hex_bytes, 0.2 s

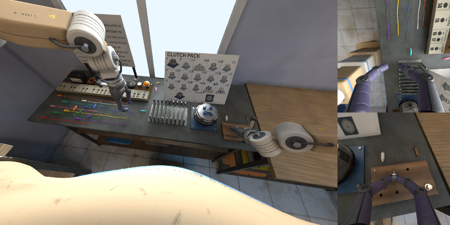R 375 570 254, 19 79 58, 95 0 -32, 7, tips 0 -11 145, 0 12 146. L -196 434 317, 0 100 0, 14 0 99, 23, tips 0 20 146, 0 -20 147. Base. Head 8 57. Camera 1426, 0 84 54, 100 0 0

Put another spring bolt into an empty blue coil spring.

8CE7C16FD7DB7C487FFFF800800800800800800800800800800800800D04800800800800800800800800800800800
